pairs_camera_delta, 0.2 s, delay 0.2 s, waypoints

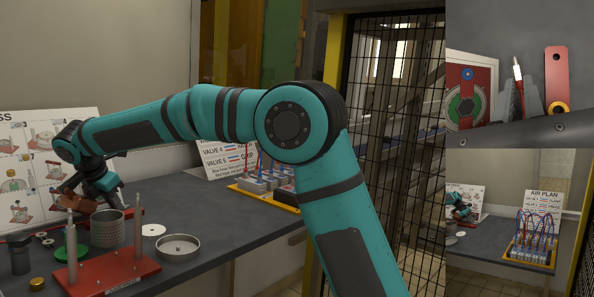R -287 156 987, 25 76 60, 82 17 -55, 12. Base. Camera 402, 4 -97 -22

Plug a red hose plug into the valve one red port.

position x=+7 y=-33 z=+3 rotation rx=-4.1 ry=+1.8 rz=+3.2 grip=-12 | base forward=+0 left=+0 turn_left=+0.0
